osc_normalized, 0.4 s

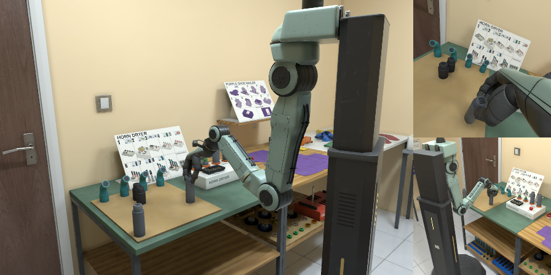R 557 -94 120, 12 23 -97, 88 -47 0, 26, tips 20 35 148, 30 79 149, 8 81 150, -13 48 76. Base. Camera -232 968 584, 54 -82 -21, -84 -55 -2

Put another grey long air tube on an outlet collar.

[0.003, -0.012, 0.147, 0.000, 0.000, 0.000, 0.81, -0.009, -0.059, 0.024, 0.006, 0.034, 0.014, -0.002, 0.028, 0.011, 0.000, 0.004, -0.023, 0.000, 0.000, 0.000]
